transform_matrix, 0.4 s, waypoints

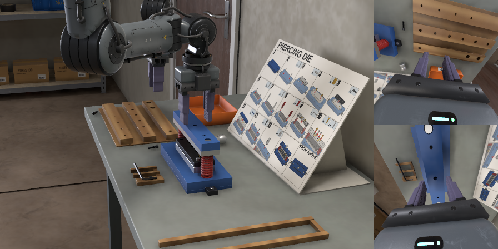R 337 0 142, 0 0 -100, 100 7 0, 50. L 312 289 140, 0 0 -100, 0 100 0, 37. Base. Camera -65 -1207 605, 28 89 -35, 96 -29 1
right matrix: -0.065 0.998 0.001 0.337 0.998 0.065 -0.003 0.000 -0.003 0.001 -1.000 0.142; gripper: 0.050
left matrix: -1.000 -0.001 -0.003 0.312 -0.001 1.000 -0.003 0.289 0.003 -0.003 -1.000 0.140; gripper: 0.037
base: 0.000 0.000 0.000

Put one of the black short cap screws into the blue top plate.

right matrix: -0.708 0.706 -0.001 0.333 0.706 0.708 -0.006 -0.087 -0.003 -0.005 -1.000 0.164; gripper: 0.024
left matrix: -1.000 -0.001 -0.003 0.278 -0.001 1.000 -0.005 0.211 0.003 -0.005 -1.000 0.093
